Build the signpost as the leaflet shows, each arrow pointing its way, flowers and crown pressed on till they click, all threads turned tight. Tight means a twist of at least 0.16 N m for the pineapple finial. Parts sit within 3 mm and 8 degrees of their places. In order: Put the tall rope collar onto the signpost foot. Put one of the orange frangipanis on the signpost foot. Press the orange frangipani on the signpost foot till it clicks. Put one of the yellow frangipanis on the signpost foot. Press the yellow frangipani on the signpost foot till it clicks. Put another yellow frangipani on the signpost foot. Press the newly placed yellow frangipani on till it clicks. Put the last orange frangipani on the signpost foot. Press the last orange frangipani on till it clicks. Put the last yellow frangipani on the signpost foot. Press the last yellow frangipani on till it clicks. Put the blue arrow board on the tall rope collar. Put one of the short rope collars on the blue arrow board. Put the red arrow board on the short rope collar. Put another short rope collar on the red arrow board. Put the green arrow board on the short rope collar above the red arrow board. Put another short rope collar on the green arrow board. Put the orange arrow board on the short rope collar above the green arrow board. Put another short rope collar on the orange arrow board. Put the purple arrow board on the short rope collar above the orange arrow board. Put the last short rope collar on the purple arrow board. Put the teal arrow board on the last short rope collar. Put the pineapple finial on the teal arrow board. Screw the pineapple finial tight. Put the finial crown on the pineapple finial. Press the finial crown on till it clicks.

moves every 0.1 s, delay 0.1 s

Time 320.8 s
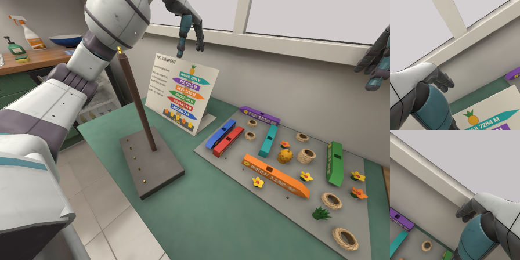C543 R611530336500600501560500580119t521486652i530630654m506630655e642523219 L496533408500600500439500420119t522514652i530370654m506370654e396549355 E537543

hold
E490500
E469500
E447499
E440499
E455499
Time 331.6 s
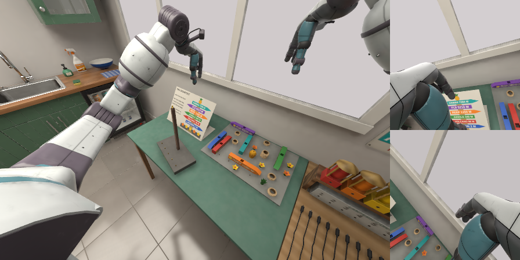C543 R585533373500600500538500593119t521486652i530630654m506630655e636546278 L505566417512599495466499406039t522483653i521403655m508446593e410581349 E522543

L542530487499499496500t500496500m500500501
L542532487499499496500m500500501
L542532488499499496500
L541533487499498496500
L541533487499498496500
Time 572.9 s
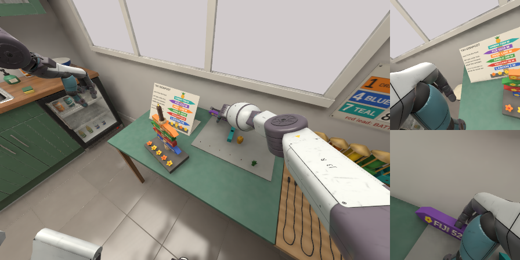C546 R551675459484595527550484585040t522516653i522599655m509554592e573578321 L385576372500600500495500400026t522474653i522410655m509446592e326540247 E512546

Ri499500500
R500500500
hold
R499500497
R497500493i500499500
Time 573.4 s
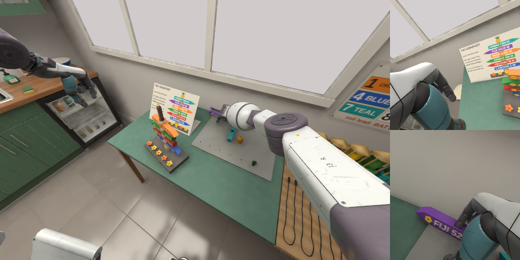C546 R551675459484595527550484585040t522516653i521600655m509554592e574578321 L385576372500600500495500400026t522474653i522410655m509446592e326540247 E512546

R496500491
R496501490
R495500490i501499499
R495500489
R496500489i501499500
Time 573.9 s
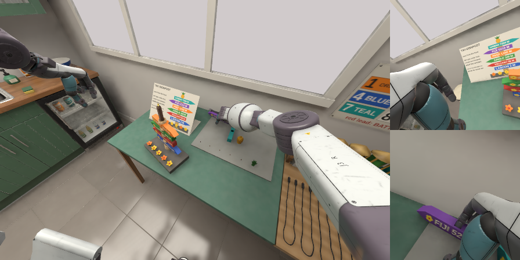C546 R549675454484595527550484585040t522516653i521599654m509554592e579575321 L385576372500600500495500400026t522474653i522410655m509446592e326540247 E512546

R496499490
R495499490e508493499
R495500489i500499500
R495501490
R496500492
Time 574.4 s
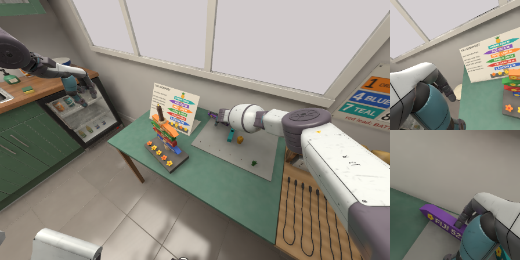C546 R546675448484595527550484585040t522516653i522599654m509554592e585573320 L385576372500600500495500400026t522474653i522410655m509446592e326540247 E512546

R498496495
R500492498
R500487500
R500485501
R502485501499501501500i500501500e505487501
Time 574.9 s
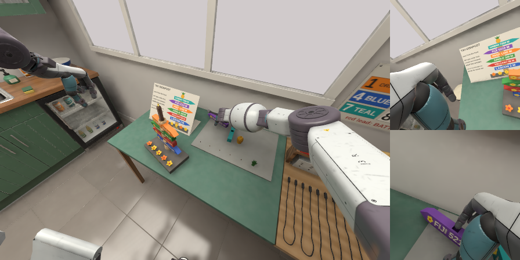C546 R545670447484595527550484585040t522516653i522598654m509554592e589569319 L385576372500600500495500400026t522474653i522410655m509446592e326540247 E512546

R505487501499503502500e505488501
R510491502498505504500
R514496502497506505500
R516498502498507506500
R515498502498507506500
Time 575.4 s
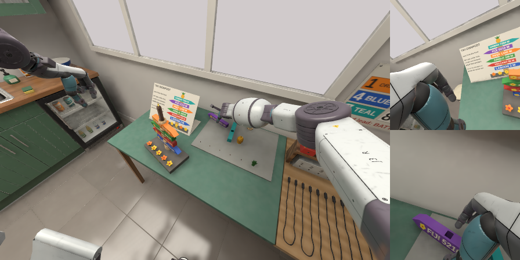C546 R550665447480595526558490581040t522516653i522599654m509554592e591566319 L385576372500600500495500400026t522474653i522410655m509446592e326540247 E512546

R514499503498507506500
R514499503498507506500
R513499502498507505500
R510498501499505503500e501497500
hold
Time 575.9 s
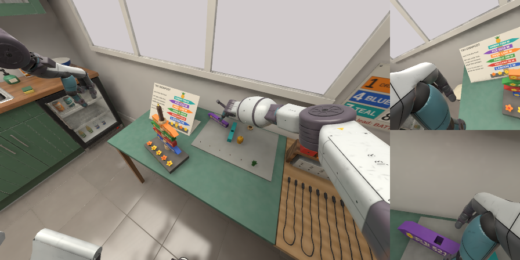C546 R557665449473593526569500573040t522516653i522599654m509554592e594567318 L385576372500600500495500400026t522474653i522410655m509446592e326540247 E512546

hold
hold
hold
hold
hold
R497500502500502500500t500504500i500497500
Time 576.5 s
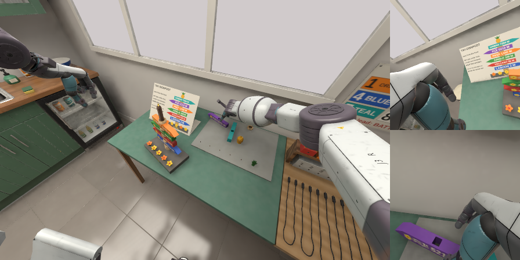C546 R558665449473593526569500572040t522516653i522599654m509554592e594566318 L385576372500600500495500400026t522474653i522410655m509446592e326540247 E512546

R494500504500505500500t500505500i500495500
R490503506500506500500
R488508508500506500500t500504500i500496500
R490515507500504500500t499504500i500496500
R494519506i500496500
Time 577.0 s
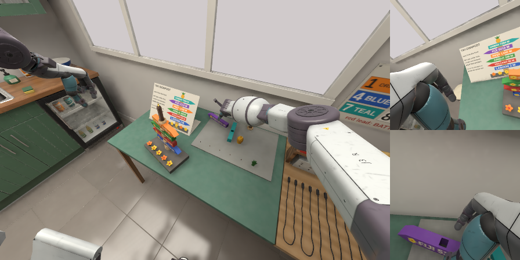C546 R554667452475593528575501566032t522522653i522594654m509554592e587569320 L385576372500600500495500400026t522474653i522410655m509446592e326540247 E512546

R497517504501501500500t500503500i500497500
R498513502i500497500
R499507501t501500500i500500501
Rt500501500i500499500
Rt500507499i501493499m500500498
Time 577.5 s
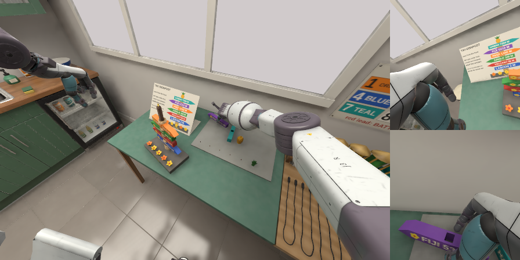C546 R552674453475593529576500565027t522525653i522590655m509554592e579576320 L385576372500600500495500400026t522474653i522410655m509446592e326540247 E512546

Rt500501500i500499500m499500501
hold
hold
R501500501
R501500501
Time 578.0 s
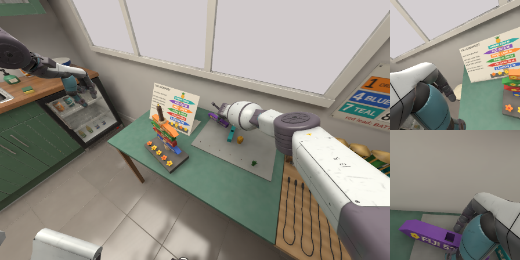C546 R552674453475593529576500565025t522526653i522589655m508554593e579576320 L385576372500600500495500400026t522474653i522410655m509446592e326540247 E512546

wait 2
R500501499t500503500i501495500
R500502499t500504500i501494500
R499503499t500504500i501494500
Rt500504500i500494500
R499502500t500504500i500499500
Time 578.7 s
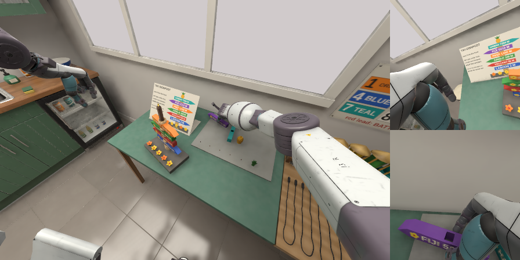C546 R552675453475593529576500565020t522530653i523584655m508554593e579577320 L385576372500600500495500400026t522474653i522410655m509446592e326540247 E512546

R500502500t500504500
Rt500504500
R500500500t500504500
Rt500501500
Rt500509497i501488497m500500498
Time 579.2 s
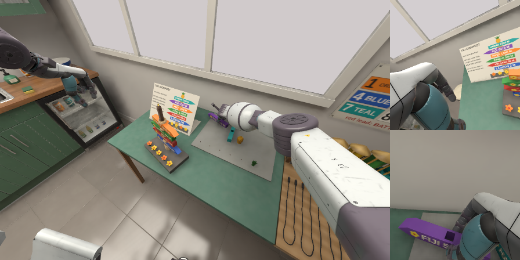C546 R552675453475592529576500565014t522535653i523583655m508555593e579577320 L385576372500600500495500400026t522474653i522410655m509446592e326540247 E512546

Rt501519494i503478493m501499496
Rt503528491i505471490
R500498500m500500496
R500491500t503527491m500500496e503491502
R500481500m500500496e508484503
R499467499t504527491m500500496e516476502
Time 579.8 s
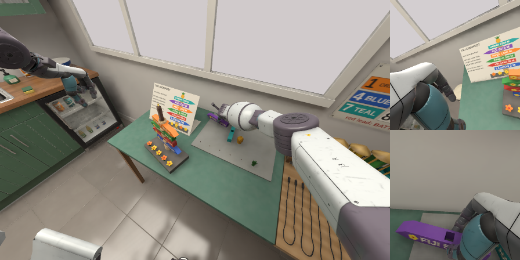C546 R552674453475592529576500565010t521536653i525580655m509554588e579576320 L385576372500600500495500400026t522474653i522410655m509446592e326540247 E512546

R497458496e522470502
R495450495m500500496e523465501
R493447493499499500500e522464499
R491446492t505527491m500500496e520464498
R490446491499499500500e517465498
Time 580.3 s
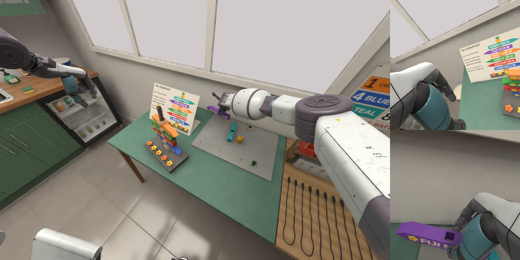C546 R550651451476592529576499565010t520537653i525580655m509554582e590559321 L385576372500600500495500400026t522474653i522410655m509446592e326540247 E512546

R490447491e515467497
R491446492t506527491m500502499e513467496
R490447492499499500500e510468496
R490446491e509468495
R489446490499499500500e508468495
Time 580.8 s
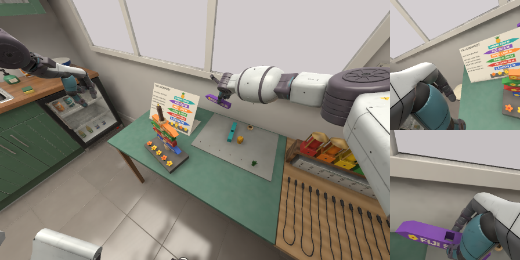C546 R544619446476593529575499566011t521537653i525580655m509556579e599538318 L385576372500600500495500400026t522474653i522410655m509446592e326540247 E512546

R486448488e506469495
R483451485499499500500e505471494
R481450483e504471493
R477453480500498500500e502472494
R473460476e500474495
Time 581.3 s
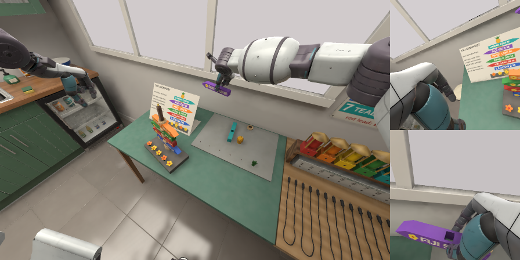C546 R537594439475593528574499567011t522537653i525580655m509556579e601525316 L385576372500600500495500400026t522474653i522410655m509446592e326540247 E512546

R469465473e497476496
R466469470499499501500e495478497
R463476467e493481498
R461482466499498500500e491484500
R459488465t506527491e488486502
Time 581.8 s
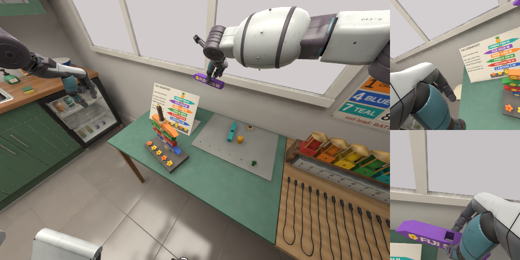C546 R520577423474592528573500568011t522537653i525580655m509556579e600512314 L385576372500600500495500400026t522474653i522410655m509446592e326540247 E512546

R460493464e486489503
R459497463499499500500e484491504
R458500463e482492505
R459503463499499500500e480495507
R459503463e478495507
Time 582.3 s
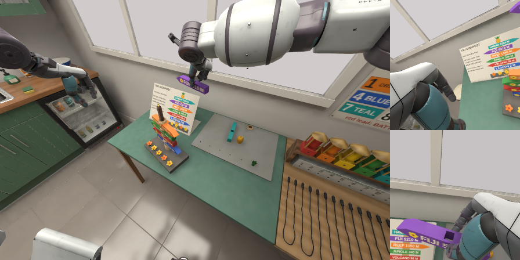C546 R498573404474593527572500570012t523536653i525580655m509556579e593506315 L385576372500600500495500400026t522474653i522410655m509446592e326540247 E512546

R459503463e475495507
R459503463499499500500e473495507
R461504465e473496507
R465504468500499500500e474498507
R473502476500499500500e479499505
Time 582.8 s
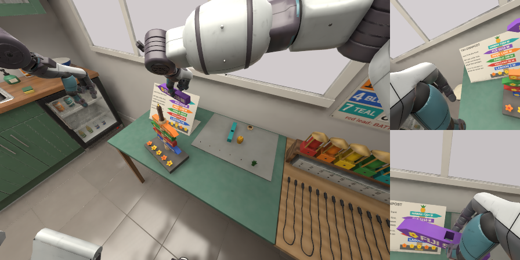C546 R476575384473593527571500571012t523536653i525580655m509556579e579504319 L385576372500600500495500400026t522474653i522410655m509446592e326540247 E512546

R483501485e486497502
R492500493e493498501
hold
hold
hold
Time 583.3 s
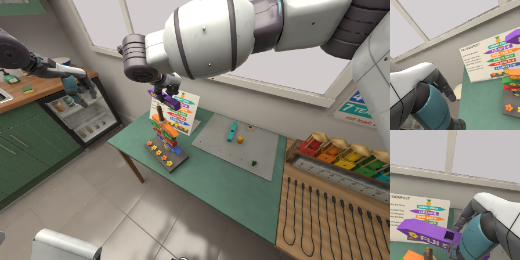C546 R467576376473593526570500571012t523536653i525580655m509556579e572503320 L385576371500600500495500400026t522474653i522410655m509446592e326540247 E512546

hold
hold
R499500499
hold
hold
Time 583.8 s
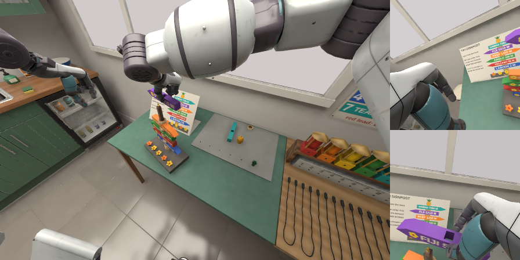C546 R467576376473593526570500571012t523536653i525580655m509556579e573503320 L385576371500600500495500400026t522474653i522410655m509446592e326540247 E512546

hold
R493501503499501499500
R486502506498502498500
R478505509497503498500t506527491i502474491
R474507511496503497500e468516509
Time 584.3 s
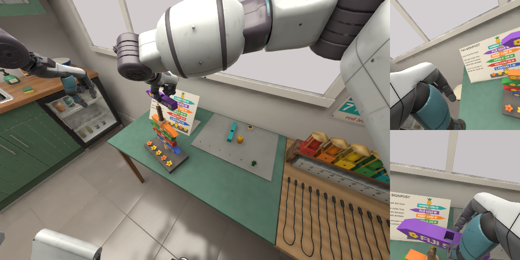C546 R463577377475594525572500570012t523536653i525580655m509556579e568503321 L385576371500600500495500400026t522474653i522410655m509446592e326540247 E512546

R479512508497502498500e476527510
R489515505499502499500e489533510
R498517502500501500500e498535509
R501517500t501527491e502534507
R501518499e503532505
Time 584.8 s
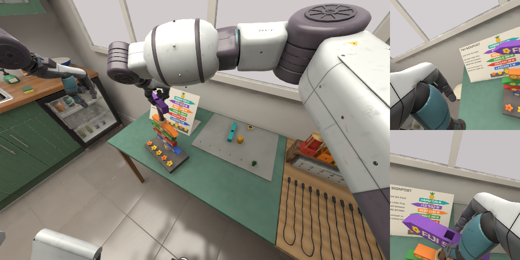C546 R456584380479595521574502567012t526536653i523580654m509556579e559518327 L385576372500600500495500400026t522474653i522410655m509446592e326540247 E512546

R500524499e501530504
R499534499e501539504
R498543500t499526491i505472490e499543504
R498539501
R499530501
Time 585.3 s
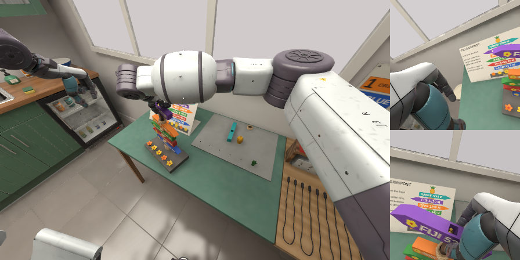C546 R456597381478595523574501567012t525536653i523580654m509557578e560536329 L385577372500600500495500400026t522474653i522410655m509446592e326540248 E512546

R498530500
R497530500e498525501
R496529499
R498502504500500500500e500500500 L498503504
R498502503500500500500
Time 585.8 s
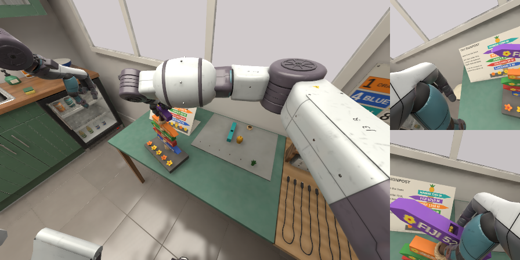C545 R457600382480596521573500568013t525533653i525574653m509558577e559541330 L385577372500600500495500400026t522474653i522410655m509446592e325540249 E512546

hold
hold
hold
hold
R498502502499500499500
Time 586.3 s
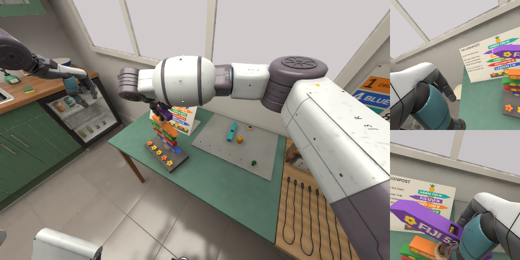C546 R457599382481596521573500568013t523532653i524574653m509558577e559540329 L385577372500600500495500400026t522474653i522410655m509446592e326540248 E512546

R498501502497500496500
R498500502496500494500
R498499502496500494500
R498499502496500494500
R498498502496499493500
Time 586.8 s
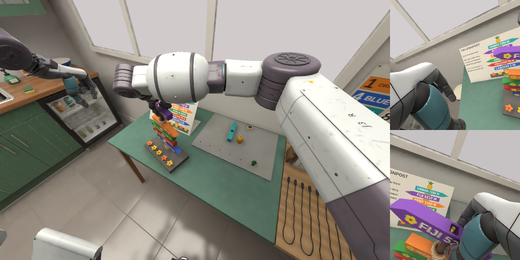C546 R458599382492599513573497568013t523533653i524575653m509557578e553537330 L386577372500600500495500400026t522474653i522410655m509446592e326540248 E512546

R498498502496499493500
R498497502496500494500
hold
hold
hold
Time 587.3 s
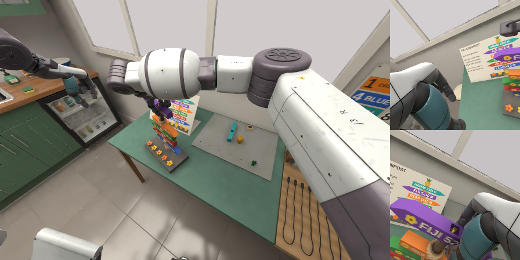C546 R458598382500600507572495569013t523533653i524575653m509557578e548536330 L386577372500600500495500400026t522474653i522410655m509446592e326540247 E512546

R498502501499500498500
R497504501498500496500
R497506501
R497508501499500499500
R498509501
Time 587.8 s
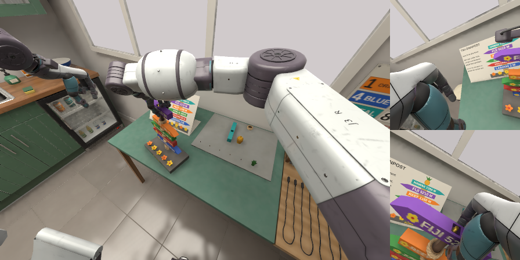C546 R458600382504600505572493569012t522534653i524575654m509557579e545536330 L386577372500600500495500400026t522474653i522410655m509446592e326540248 E512546

R499509501
hold
hold
hold
hold
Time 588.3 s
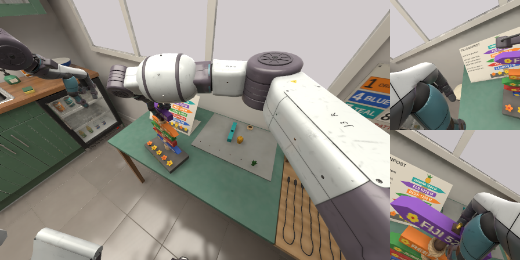C546 R458603381505600505572494569012t522534653i524575654m509557579e545538330 L386577372500600500495500400026t522474653i522410655m509446592e326540248 E512546

R499505501
R498509501
R498513501
R499517501500500500500
R498520501e499507501
